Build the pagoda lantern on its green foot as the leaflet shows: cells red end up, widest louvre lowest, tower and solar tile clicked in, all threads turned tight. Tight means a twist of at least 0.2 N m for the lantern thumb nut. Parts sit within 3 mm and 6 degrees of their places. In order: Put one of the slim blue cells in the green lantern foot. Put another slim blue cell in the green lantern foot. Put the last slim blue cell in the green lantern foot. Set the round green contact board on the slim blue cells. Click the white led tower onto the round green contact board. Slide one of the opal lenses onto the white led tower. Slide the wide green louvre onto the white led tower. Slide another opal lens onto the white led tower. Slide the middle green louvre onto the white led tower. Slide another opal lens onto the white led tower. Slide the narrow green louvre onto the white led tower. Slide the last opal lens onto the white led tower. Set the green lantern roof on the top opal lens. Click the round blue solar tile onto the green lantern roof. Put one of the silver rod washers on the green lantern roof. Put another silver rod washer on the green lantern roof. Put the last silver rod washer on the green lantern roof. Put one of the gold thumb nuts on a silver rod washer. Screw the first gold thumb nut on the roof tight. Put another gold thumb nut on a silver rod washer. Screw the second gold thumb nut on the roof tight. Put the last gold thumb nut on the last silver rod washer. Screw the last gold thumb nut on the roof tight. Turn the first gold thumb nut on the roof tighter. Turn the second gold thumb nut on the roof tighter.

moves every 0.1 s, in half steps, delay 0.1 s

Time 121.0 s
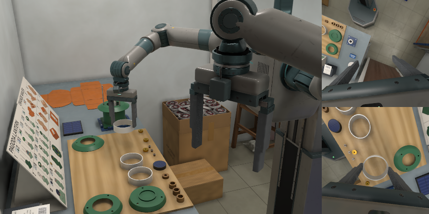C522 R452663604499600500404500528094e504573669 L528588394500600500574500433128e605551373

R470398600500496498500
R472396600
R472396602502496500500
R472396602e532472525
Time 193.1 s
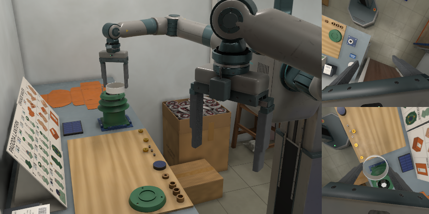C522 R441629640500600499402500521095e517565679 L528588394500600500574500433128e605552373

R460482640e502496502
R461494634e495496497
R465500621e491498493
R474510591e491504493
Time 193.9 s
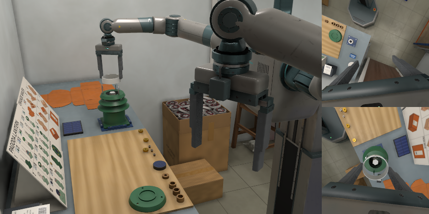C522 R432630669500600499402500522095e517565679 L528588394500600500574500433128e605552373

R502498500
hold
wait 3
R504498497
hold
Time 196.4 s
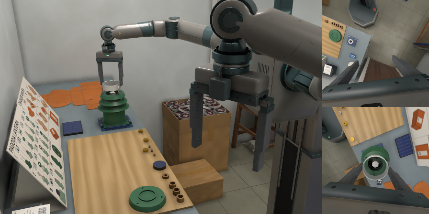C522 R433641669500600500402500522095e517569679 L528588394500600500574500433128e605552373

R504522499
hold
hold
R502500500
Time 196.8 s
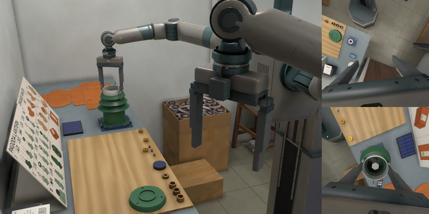C522 R433646669500600500402500522095e517570680 L528588394500600500574500433128e605552373

R502500500
hold
R502500500500500500510
R502500500500500500509
hold
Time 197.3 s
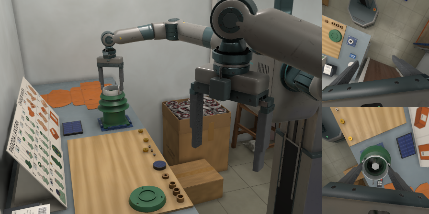C522 R433646669500600500402500522105e517570680 L528588394500600500574500433128e605552373

hold
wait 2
R502478500
R502458500
R505428491
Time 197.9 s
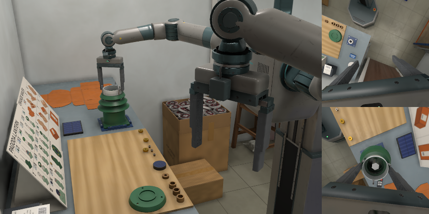C522 R433646669500600500402500522104e517570680 L528588394500600500574500433128e605552373

R509410478500498500500
R519422444500496500500
R530448410500492500500e502482500
R539478382500490500500e495488497
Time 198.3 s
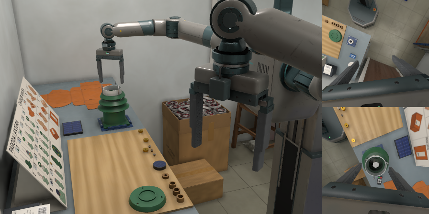C522 R434633664500600500402500521104e518566680 L528588394500600500574500433128e605552373

R543494365500488500500e493486493
R546508359500488500500
R545516355500488498500
R545526357498488498500
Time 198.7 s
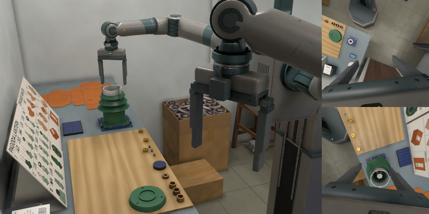C522 R440632643499600501401499515104e517565679 L528588394500600500574500433128e605552373

R545536357498488498471
R546542359498488498500
R546546359498488500500e450502457
R546546361498488500500e445502450
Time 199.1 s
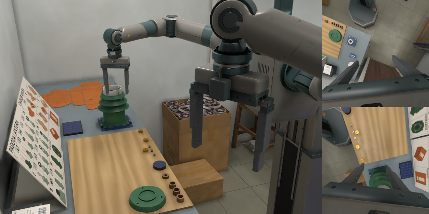C522 R446637623499600501400499509075e513565676 L528588394500600500574500433128e605552373

R546546361498488500500e442500445
R544546361498488498500e437502435
R544548363498486498500
R544546363498486498500
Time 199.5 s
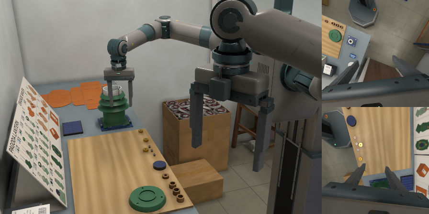C522 R453645598499600501400499502075e501566665 L528588394500600500574500433128e605552373

R544546363498488500500
R544546361498488500500
R544546361498488500500e433514398
R544546363498488500500
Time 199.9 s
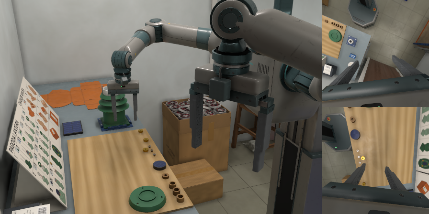C522 R460653576500600501400500495075e490568650 L528588394500600500574500433128e605552373

R544546363498488500500
R544546363498488500500
R544546363498488500500
R544548363498488500500
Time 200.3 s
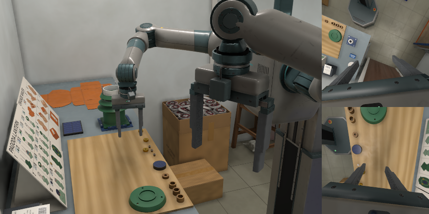C522 R466661553500600500401500488075e481572632 L528588394500600500574500433128e605553373

R542546363498488500500e459530363
R544546363498486500500
R542546363498488500500
R545546365498488500500
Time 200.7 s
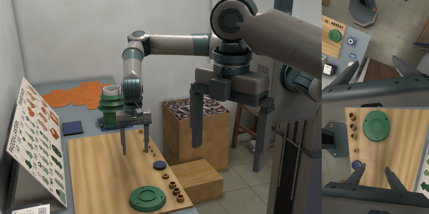C522 R472667534500600500402500482075e476575615 L528588394500600500574500433128e605552373

R545546365498488500500
R543546367500488500500
R542542372498488500500
R535536393498490500500
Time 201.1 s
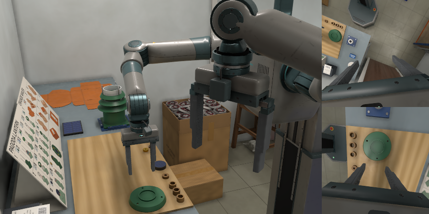C522 R478675512500600500403500475075e474582593 L528588394500600500574500433128e605552373

R528526421498492502500
R517516453
hold
hold
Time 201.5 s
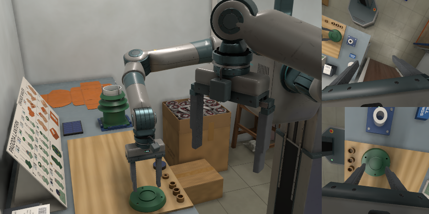C522 R483680497500600501404500471075e475587577 L528588393500600500574500433128e605552373

hold
hold
hold
hold
R501498504
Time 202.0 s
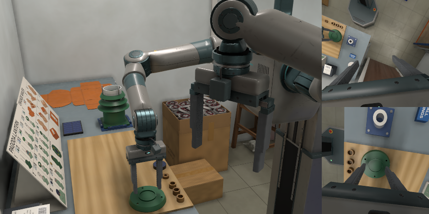C522 R483681496499600500404499470075e475587576 L528588394500600500574500433128e605552373

R499498506
hold
hold
hold
hold
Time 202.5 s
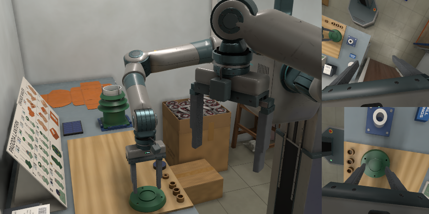C522 R483681496499600500404499470075e475587577 L528588394500600500574500433128e605552373

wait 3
R502512502
R502524502500500498500
R502536502e505518491
R500536500e505518493
R500526500e505514491
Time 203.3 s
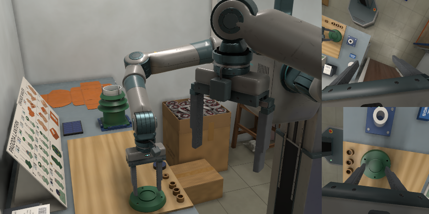C522 R483685496500600500404500470075e476590576 L528588394499600500574500433128e605552373

hold
hold
hold
hold
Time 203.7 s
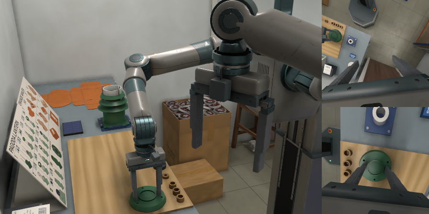C522 R483687496500600500404500470075e476591576 L528588394500600500574500433128e605552373

R503498504500500500460
R503498504500500500460
R500498502500500500460
R500498502500500500490
R500498502500500500490
R502498502500500500490
hold
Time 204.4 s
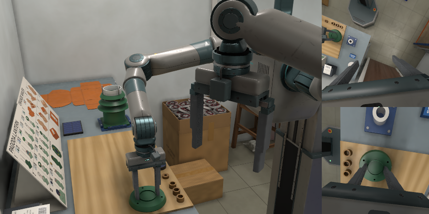C522 R483687496500600500404500470063e476591576 L528588394500600500574500433128e605552373

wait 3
R500480502
R501462504
R497444509
R495436521500502500500
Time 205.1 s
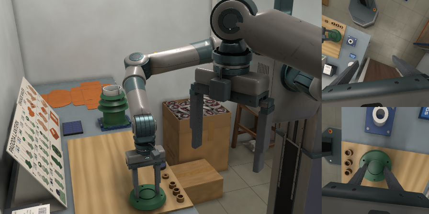C522 R483684496500600500404500470063e476589576 L528588393500600500574500433128e605552373

R486434553500506500500
R476438587500508500500
R466444617500512500500
R463446632500512500500
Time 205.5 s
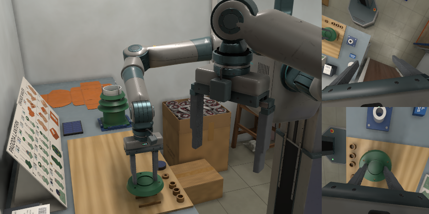C522 R480675504500600500404500473063e474583583 L528588393499600500574500433128e605552373

R462446638500514500500
R462446638500514500500e508456636
R462448638500514500500
R462448638502514500500
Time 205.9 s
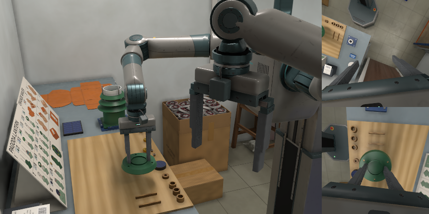C522 R474667526500600499402500481063e474577606 L528588394500600500574500433128e605552373

R462448640502514500500
R462448640502514500500
R460448640500514500500
R462448640500514500500e552472621
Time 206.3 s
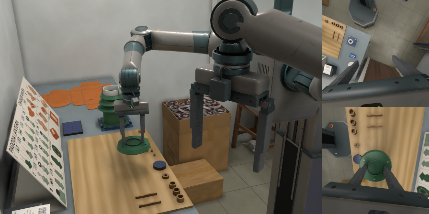C522 R467658551500600500401500489063e481570633 L528588394499600500574500433128e605552373

R462448638500514500500e555474611
R462446638502514500500e558476604
R460446638502514500500e561480599
R460448638500514500500e564486595
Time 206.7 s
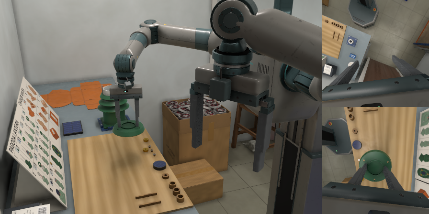C522 R461649572500600500400500497063e491566651 L528588394499600500574500433128e605552373

R460448640500514500500e565486587
R462448640500514500500e564492579
R462448640502514500500e562490571
R462448638502514500500
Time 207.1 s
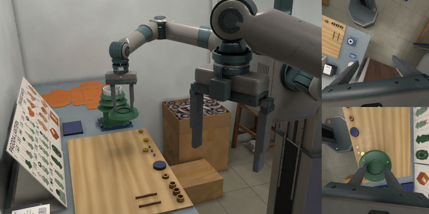C522 R454641595500600499400500505063e502564665 L528588394500600500574500433128e605552373

R462448638502514500500
R462448638502514500500
R462448638500514500500
R462450638500514502500
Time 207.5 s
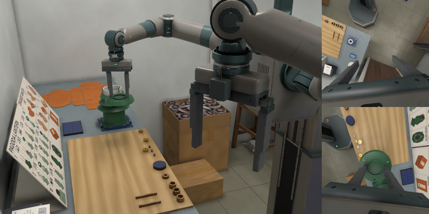C522 R448633617501600499401501512063e511564674 L528588394500600500574500433128e605552373

R460456640500514502500e535494529
R460464642502514502500
R459476643502514500500
R459486645502514500500
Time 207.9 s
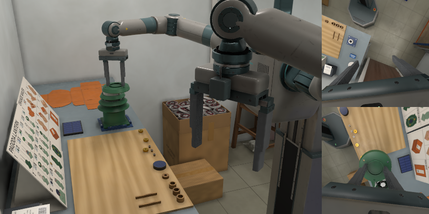C522 R441628639500600499402501520063e517564679 L528588394499600500574500433128e605552373

R459494645502514502500
R460500640502512502500
R469508619502510502500
R476516591502508502500
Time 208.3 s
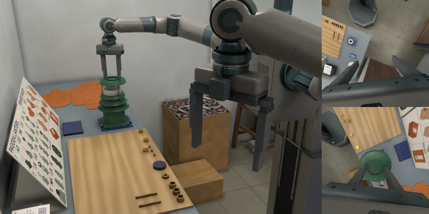C522 R435627661501600499404501527063e518565680 L528588394500600500574500433128e605552373

R485530555502506502500
R493540530
R498532511
hold
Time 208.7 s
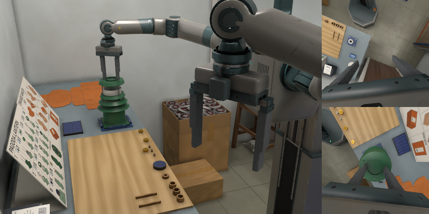C522 R433633669500600500404500529063e517567680 L528588394500600500574500433128e605552373

R502504500
hold
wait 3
R504496497
R503496495
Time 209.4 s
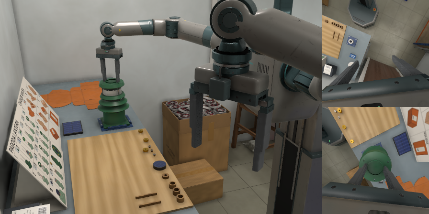C522 R432634669500600500404500529063e518567680 L528588394500600500574500433128e605552373

hold
hold
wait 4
R504502499e495496497
R504508499e495496497
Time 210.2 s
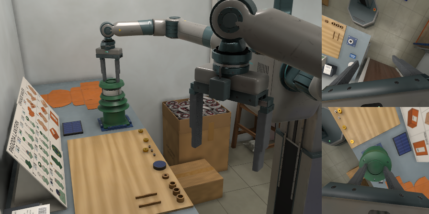C522 R433634668500600500404500529063e518567680 L528588394500600500574500433128e605552373

R504512499
R502512502
R502512500
R502510500
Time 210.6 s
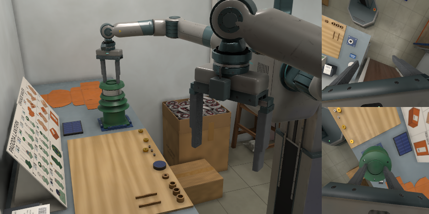C522 R433636668500600500404500529063e518567680 L528588394500600500574500433128e605552373

R504506499
hold
hold
hold
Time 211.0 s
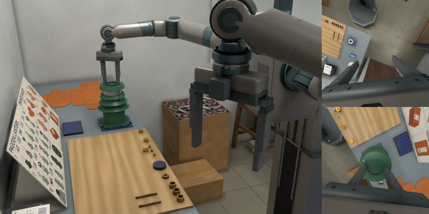C522 R433638668500600500404500529063e518568680 L528588394500600500574500433128e605552373

hold
R502506500
R502516500
R502522500
R502520500
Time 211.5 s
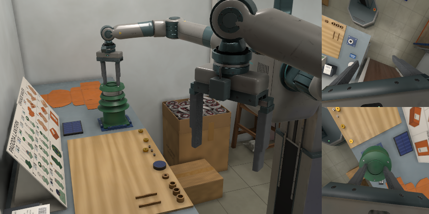C522 R433640668500600500404500529063e518568680 L528588394500600500574500433128e605552373

R502512500
hold
hold
hold
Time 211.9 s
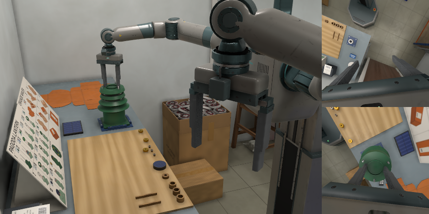C522 R433642668500600500404500529063e517569680 L528588394500600500574500433128e605552373

hold
R502500500500500500510
R502500500500500500508
hold
hold
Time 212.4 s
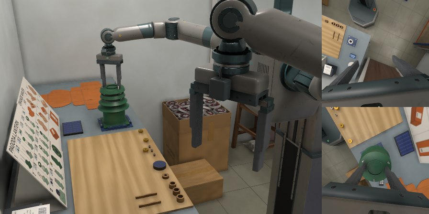C522 R433642668500600500404500529072e517569680 L528588394500600500574500433128e605552373

hold
hold
R504480499
R506460497
R511436482
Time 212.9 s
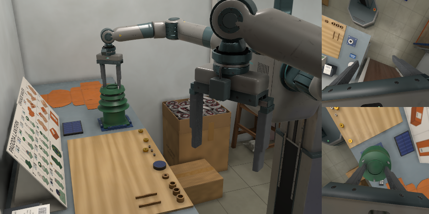C522 R433640668500600500404500529071e518568680 L528588394500600500574500433128e605552373

R522428462
R541444428
R556470400
R567494378e511496508
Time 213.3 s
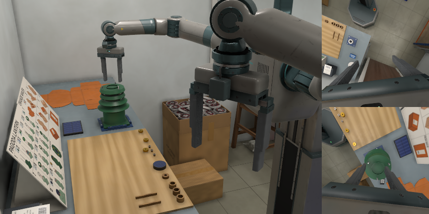C522 R436632662500600500404500529071e519567681 L528588394500600500574500433128e605552373

R572510369e505496503
R573524366
R574538368
R570550371
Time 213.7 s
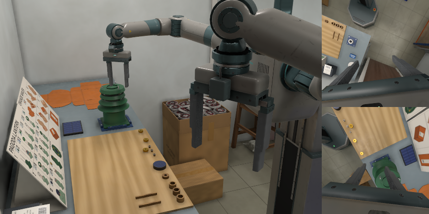C522 R447633641499600501404499529071e522566683 L528588394500600500574500433128e605552373

R571560375498500498497
R569564375
R569568377e461508472
R567568378e454506465
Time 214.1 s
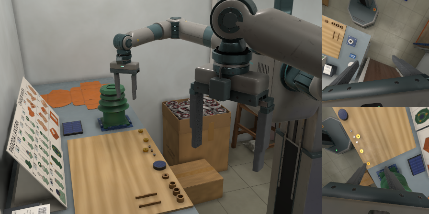C522 R457643621500600501404499529068e519568681 L528588394500600500574500433128e605552373

R567568378e447508458
R567568378e439512449
R569566377e434514442
R567566380
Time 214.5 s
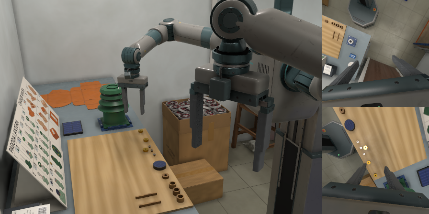C522 R467654602500600501404500529068e511569675 L528588394500600500574500433128e605552373

R567566380
R567566380
R567566380e423536403
R567566380e423538391
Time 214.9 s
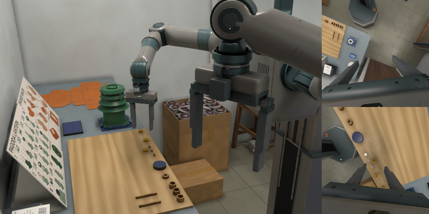C522 R479666580500600501404500529068e496574659 L528588394500600500574500433128e605552373

R568566381
R568566381
R564564386
R555554404
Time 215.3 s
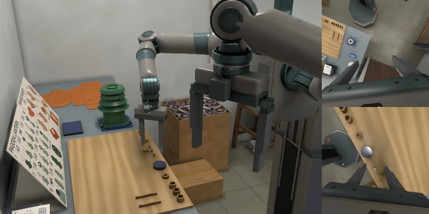C522 R488676563500600501404500529068e487580646 L528588394500600500574500433128e605552373

R541540428e470540416
R525522457e482518450
Re492508473
R505502495
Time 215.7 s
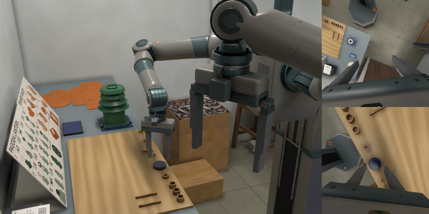C522 R494682551500600500404500529068e481587631 L528588393500600500574500433128e605552373

hold
hold
hold
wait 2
R501500504
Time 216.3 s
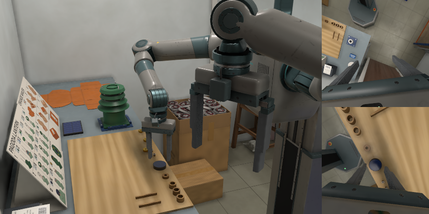C522 R494682551500600500404500529068e481587630 L528588394500600500574500433128e605552373

hold
hold
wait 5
R502508502
R502518500
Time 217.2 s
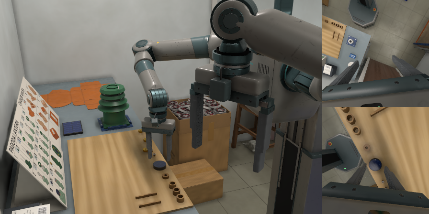C522 R494683551500600500404500529068e481587630 L528588394500600500574500433128e605552373

R502530498
R502534498
R502534500
R502528502500500502500
